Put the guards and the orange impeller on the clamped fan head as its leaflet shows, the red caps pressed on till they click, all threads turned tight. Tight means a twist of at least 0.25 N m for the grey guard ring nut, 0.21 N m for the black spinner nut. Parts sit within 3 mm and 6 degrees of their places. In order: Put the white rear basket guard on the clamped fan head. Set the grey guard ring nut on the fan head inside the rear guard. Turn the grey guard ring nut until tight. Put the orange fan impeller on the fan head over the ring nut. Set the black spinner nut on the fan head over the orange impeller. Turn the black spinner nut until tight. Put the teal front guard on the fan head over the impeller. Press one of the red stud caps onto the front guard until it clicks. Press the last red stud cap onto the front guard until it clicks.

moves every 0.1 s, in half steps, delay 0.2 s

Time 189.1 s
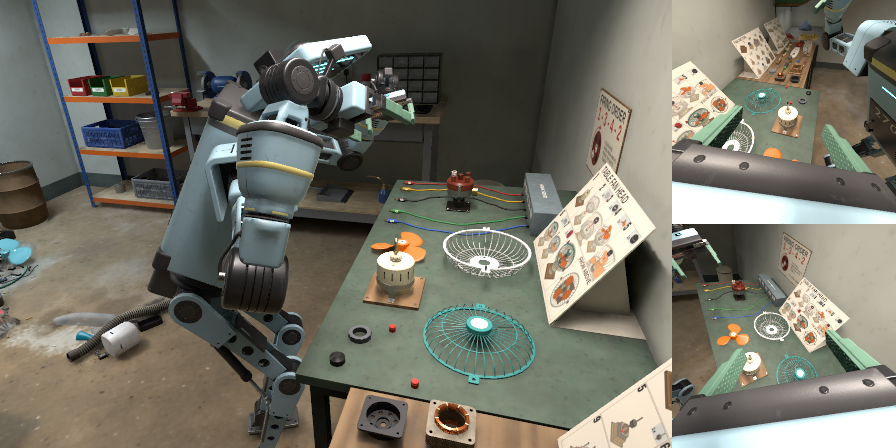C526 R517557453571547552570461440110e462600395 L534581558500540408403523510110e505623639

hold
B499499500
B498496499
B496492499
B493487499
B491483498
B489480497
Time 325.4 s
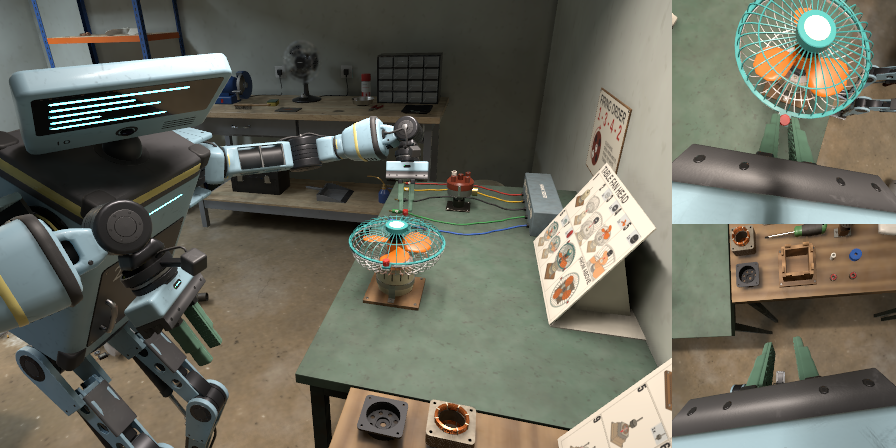C526 R448615372542591495486500401027e368577323 L540631523491586451402500517013e471600564

L500518500
L500518500
hold
hold
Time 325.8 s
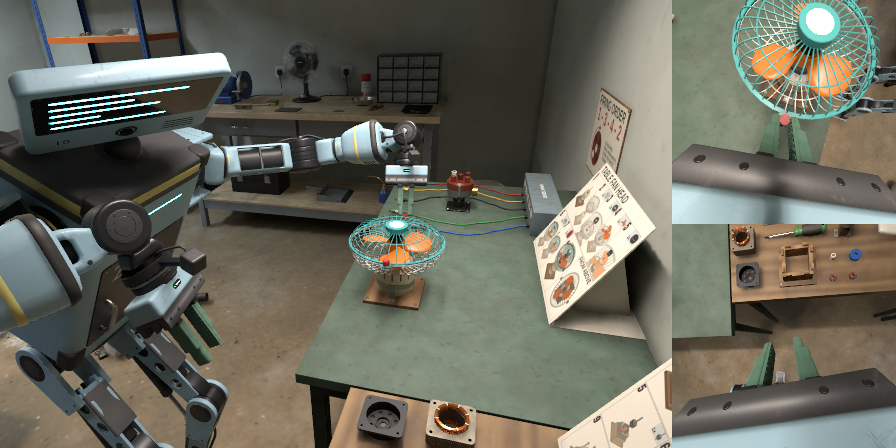C526 R447615372542591494486500401027e369577323 L540633523492586450402501517013e471601565

L500504500
L500494500
L500492500
hold
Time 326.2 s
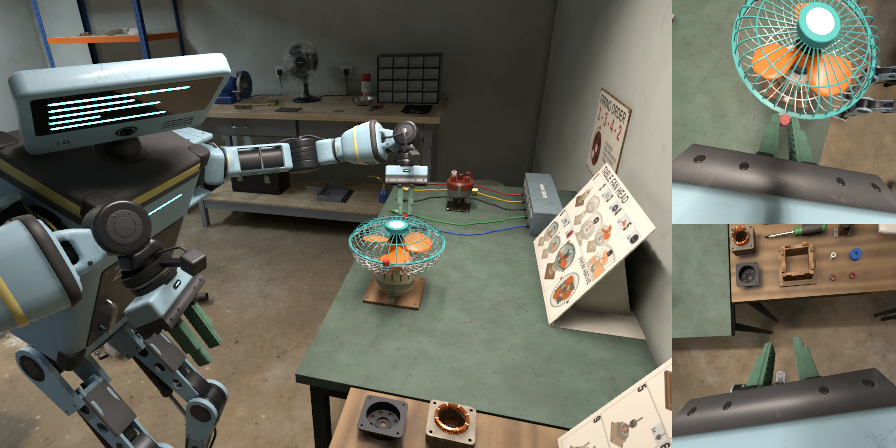C526 R448615372542591495486500401027e368577323 L540633523491586450402500517013e471601565

hold
hold
L500492500500500500514
hold
hold
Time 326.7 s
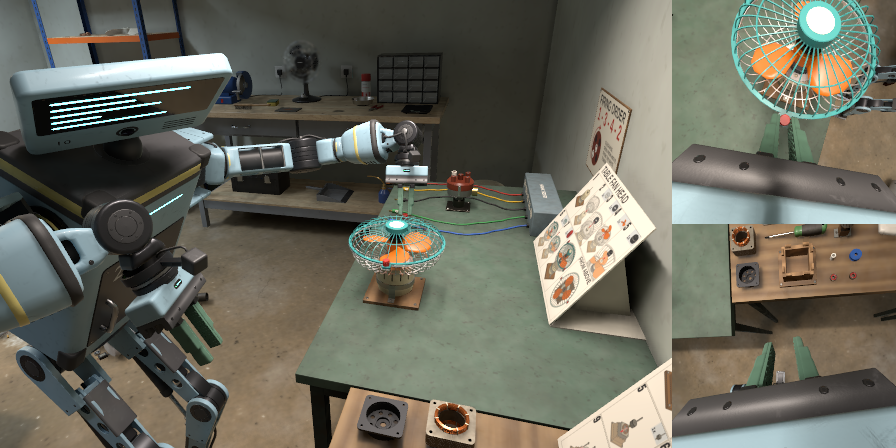C526 R448615372542591494486500401027e368577323 L540633523491587451402500518013e471601565

L500504500
hold
hold
hold
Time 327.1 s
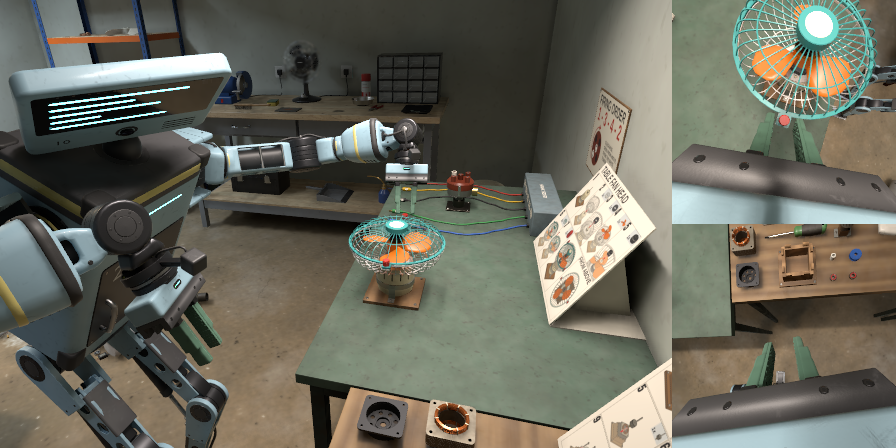C526 R448615372542591494486500401027e368577323 L540632523491587451402500517027e471600564

L502480511
L504458523500500500533
L506434532
L507420536
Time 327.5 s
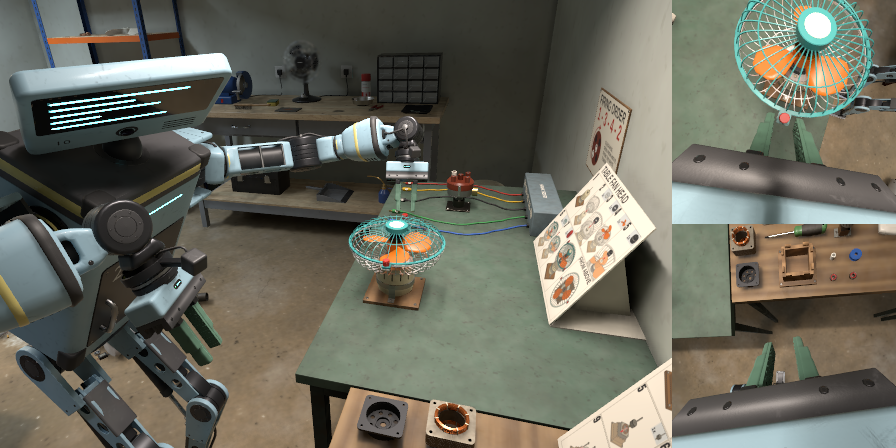C526 R448615372542591494486500401027e369577323 L540628525491587451402500517027e471598564

L505412536
L504414533
L503432525
L503452517
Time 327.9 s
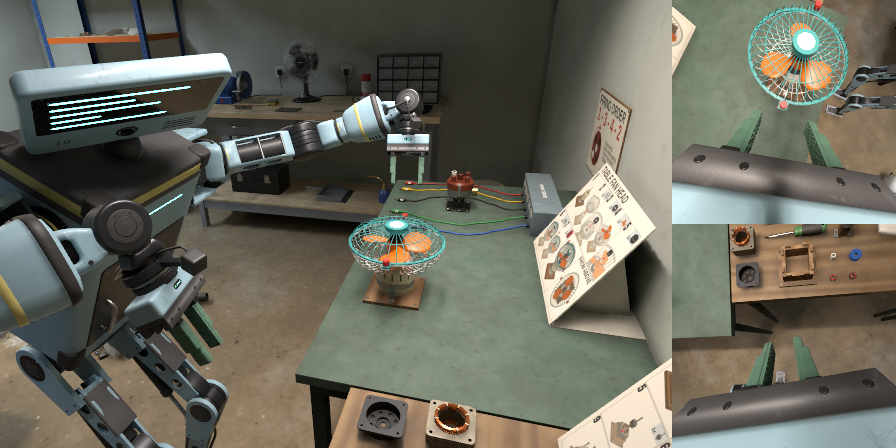C526 R448615372542591494486500401027e369577323 L541612532491586450402500517060e473590561

L502476509
hold
hold
hold
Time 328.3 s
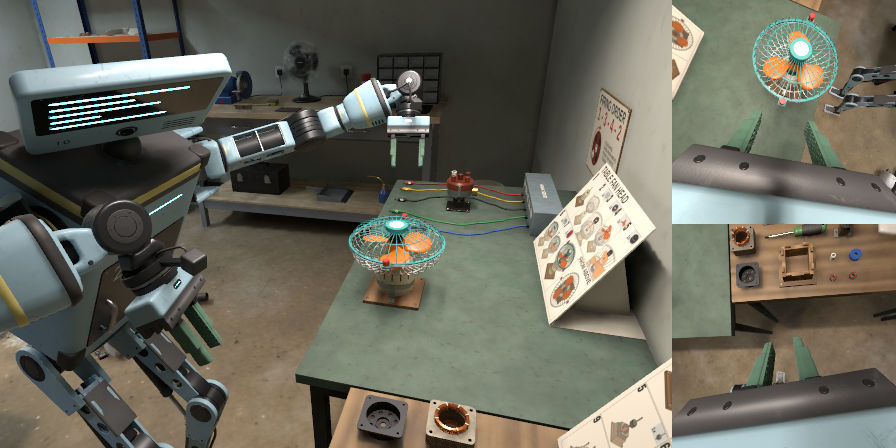C526 R448615372542591494486500401027e369577323 L542603535491586451402500518060e474581556

L500500500
hold
hold
hold
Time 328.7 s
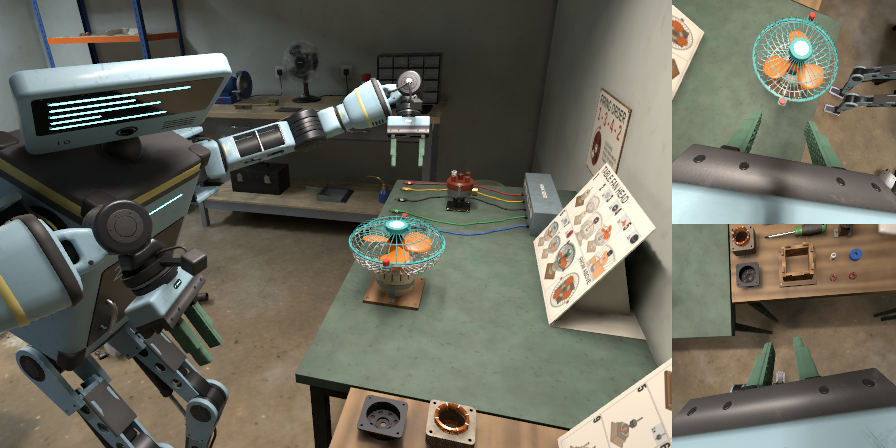C526 R448615372542591494486500401027e369577323 L542603535491587451402500518060e474581556

hold
hold
hold
hold
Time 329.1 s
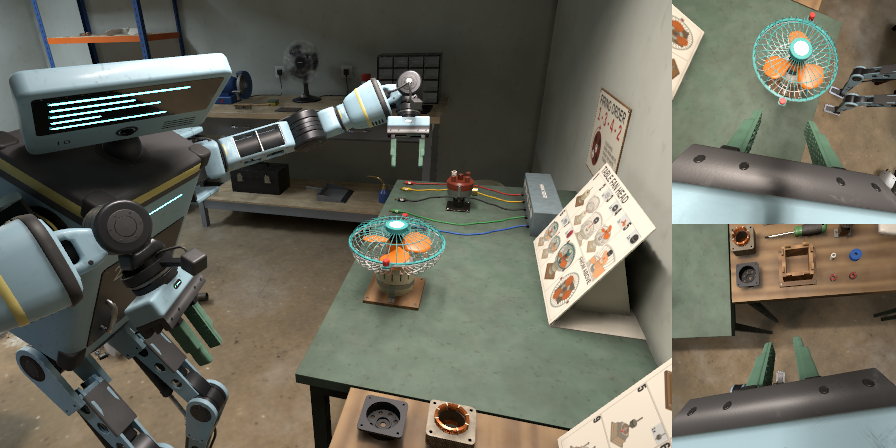C526 R448615372542591494486500401027e369577323 L542603535491587451402500518060e474581556

done
